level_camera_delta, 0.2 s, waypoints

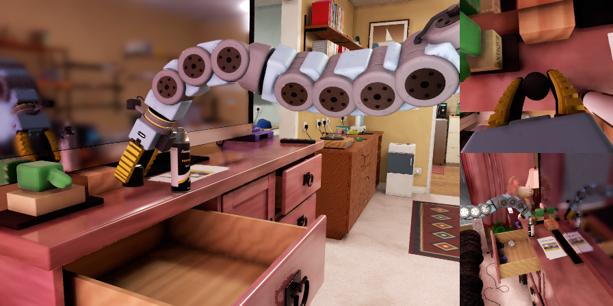R -217 172 804, -49 85 18, 34 0 94, 42. Base. Camera 1262, 0 15 99, 100 0 0

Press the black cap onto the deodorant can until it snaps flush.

R503453504500502499491 B500500500
